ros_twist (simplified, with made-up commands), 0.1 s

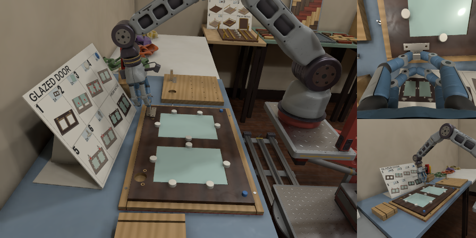R 902 23 894, -23 1 -97, 1 100 0, 10, tips 18 -12 146, 18 13 146, -18 5 143, -18 -5 143. Base. Camera 800 875 1356, -3 -85 -53, -100 0 5

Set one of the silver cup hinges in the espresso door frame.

twist: {linear: {x: 0.000, y: 0.000, z: -0.024}, angular: {x: 0.00, y: 0.00, z: 0.00}}
gripper: {position: 0.000}
thumb: {thumb_x: 0.000, thumb_y: 0.000, thumb_z: 0.000}
index: {index_x: 0.000, index_y: 0.000, index_z: 0.000}
middle: {middle_x: 0.000, middle_y: 0.000, middle_z: 0.000}
ring: {ring_x: 0.000, ring_y: 0.000, ring_z: 0.000}
cmd_vel: {linear: {x: 0.000, y: 0.000}, angular: {z: 0.00}}
